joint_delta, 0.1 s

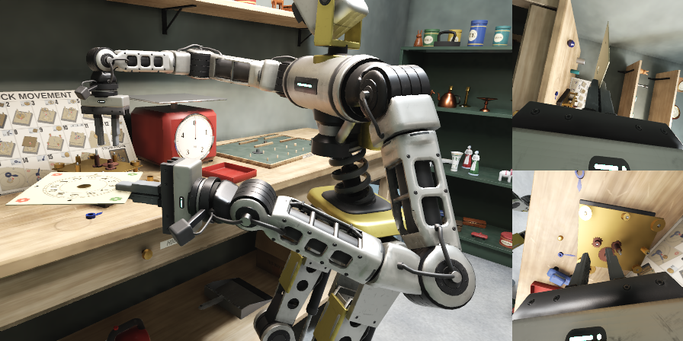R joints 99 43 -99 71 -83 90 -44, 542 -294 157, 0 0 -100, 95 -32 0, 29. L joints -4 32 -7 125 49 -23 77, 486 171 170, 86 -50 0, 0 0 100, 1. Torso joints 435. Base. Camera 459 773 370, -29 -92 -27, -96 29 3

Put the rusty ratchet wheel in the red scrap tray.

R499500500500499499500495 L499501499499502507498499 B500500500
